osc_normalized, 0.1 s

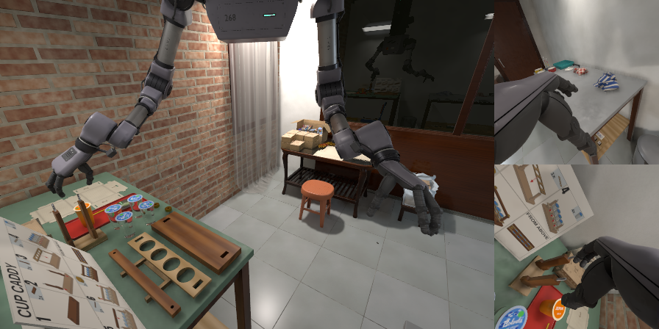R 326 -570 1031, -19 -33 -93, 87 -50 0, 65, tips 15 6 124, 24 86 126, 5 87 125, -11 40 66, -27 38 60. L 458 353 1051, 44 -22 -87, -75 -62 -23, 96, tips 15 12 123, 26 -105 124, 5 -106 125, -16 -106 122, -40 -102 103. Base. Camera 904 75 1380, -91 -11 -40, -11 99 -3

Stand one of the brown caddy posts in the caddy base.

[0.001, 0.000, -0.015, 0.000, 0.000, 0.000, 0.04, 0.000, 0.022, 0.000, -0.002, -0.021, 0.000, 0.000, -0.020, 0.000, 0.000, 0.000, 0.000, 0.000, 0.000, 0.000, 0.000, 0.000, 0.000, 0.000, 0.000, 0.000, -1.00, 0.000, 0.000, 0.000, 0.000, 0.000, 0.000, 0.000, 0.000, 0.000, 0.000, 0.000, 0.000, 0.000, 0.000, 0.000, 0.000, 0.000, 0.000]
